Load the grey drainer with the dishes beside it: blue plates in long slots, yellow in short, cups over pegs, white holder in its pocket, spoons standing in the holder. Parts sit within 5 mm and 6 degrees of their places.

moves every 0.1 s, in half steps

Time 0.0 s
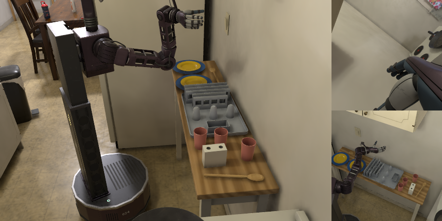C532 R534587577598491484485506401080t513490603i518589604m503590605r489590602l476588586e493656623

R496498502
R503506500499500502500
R526530490498502509500
R563576471497506523500
R596634445495510536500e482572461
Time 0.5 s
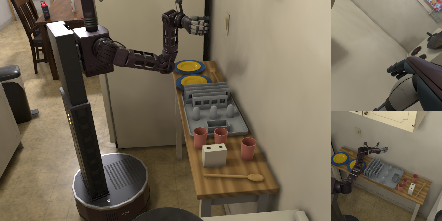C532 R543597573598501482482503402080t513490603i518589604m503590605r489590602l476588586e493660620

R613692420493514548500e469594445
R601738396494516553500e456602433
R571760380495516555500e448600424
R534758372496514550500e442590425
R503722383498512542500
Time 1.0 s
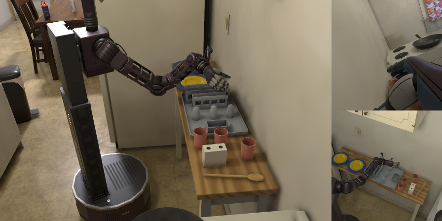C532 R562658545586540469472487405080t513490603i518589604m503590605r489590602l476588586e482684604

R484664409501510528500
R482592448502506517500
R488536480
hold
hold
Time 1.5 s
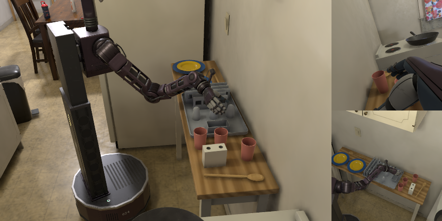C532 R559675536580549467470485406080t513490603i518589604m503590605r489590602l476588586e476691597

hold
hold
hold
R498496503
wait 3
R497496500
R497490500e502492501
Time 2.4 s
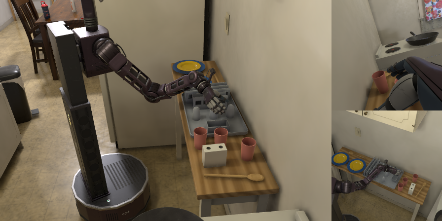C532 R559675536580549467470485406080t513490603i518589604m503590605r489590602l476588586e476691597

R497482500e500482500
R498470503e500470500
R498460503e500462497
R497450500e503454500
R497442500e504450498
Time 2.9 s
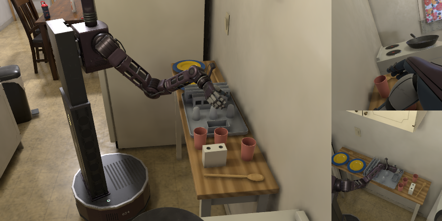C532 R559667536580549467470485406080t513490603i518589604m503590605r489590602l476588586e476683597

R497444500e504450498
R499448502e504452498
R499454502e501454498
R499456502e501454498
R497456500e500456500
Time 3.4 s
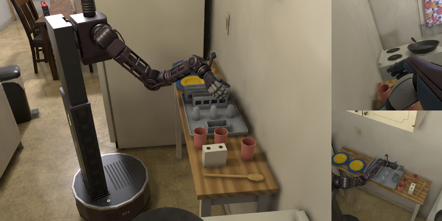C532 R559654536580549467470485406080t513490603i518589604m503590605r489590602l476588586e477671597

R497456500e500456500
R496454502e501456498
R498454503e500456497
R499452502e501454498
R499452502e501454498
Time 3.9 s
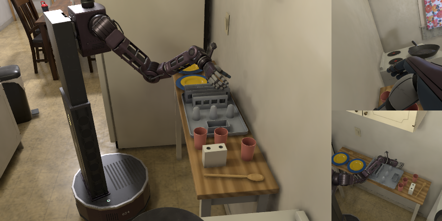C532 R559643536580549467470485406080t513490603i518589604m503590605r489590602l476588586e477660597

R497456500e501456498
R496456502e500458497
R497456500e501456498
R499454502e501456498
R499458502e500458500
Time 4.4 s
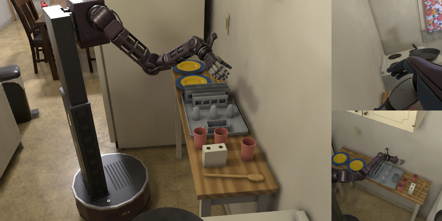C532 R559632536580549467470485406080t513490603i518589604m503590605r489590602l476588586e477649597

R498458503e498458499
R496456502e498456499
R496454502e500454497
R497456500e498454499
R497466500e497460498
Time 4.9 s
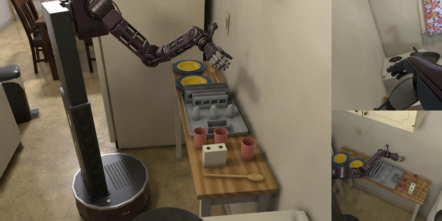C532 R559622536580549467470485406080t513490603i518589604m503590605r489590602l476588586e477638597

R499480502e497474498
Re498488499
R499496502
hold
hold
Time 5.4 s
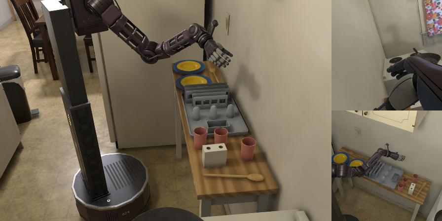C532 R559619536580549467470485406080t513490603i518589604m503590605r489590602l476588586e476635597

R496496502 B501498499
B502491496
B505481491
B507470485
B509460481
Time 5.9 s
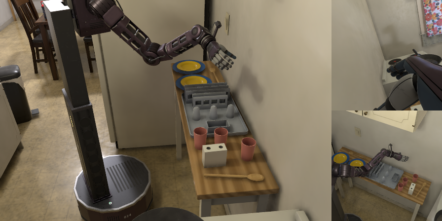C532 R562618525579549464467485407080t513490603i518589604m503590605r489590602l476588586e480635590

B511452477
B513446474
B513444472
B513442472
B513441472
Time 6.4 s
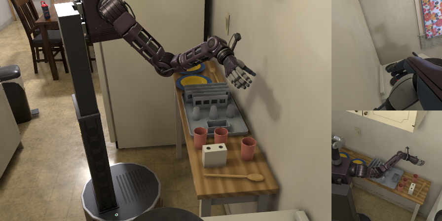C532 R571619486576549457459485410080t513490603i518589604m503590605r489590602l476588586e495635560

B513443473
B512447474
B511454477
B509462481
B507471486
